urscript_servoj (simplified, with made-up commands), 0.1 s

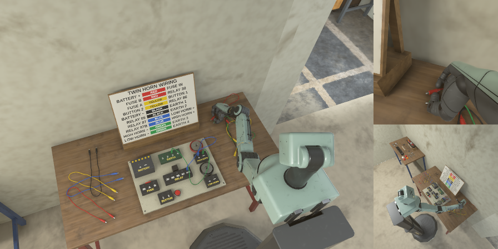R joints 22 33 55 32 -59 -17, 767 -127 3, 5 39 -92, 99 -11 0, 8, tips 24 37 126, 24 76 130, 8 53 80, -14 50 71. Torso joints 676. Base. Camera -202 447 1574, 52 -21 -83, -34 -94 3
servoj([0.3778, 0.5839, 0.9627, 0.5650, -1.0272, -0.2986])
rq_move(237)
set_thumb([0.024, 0.037, 0.126])
set_index([0.024, 0.076, 0.130])
set_middle([0.008, 0.053, 0.080])
set_ring([-0.014, 0.050, 0.071])
set_torso([0.676])
set_base([0.000, 0.000, 0.0000])

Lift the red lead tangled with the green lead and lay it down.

servoj([0.3781, 0.5798, 0.9547, 0.5714, -1.0185, -0.3061])
rq_move(215)
set_thumb([0.021, 0.027, 0.129])
set_index([0.024, 0.077, 0.130])
set_middle([0.008, 0.052, 0.088])
set_ring([-0.014, 0.048, 0.078])
set_base([0.000, 0.000, -0.0002])
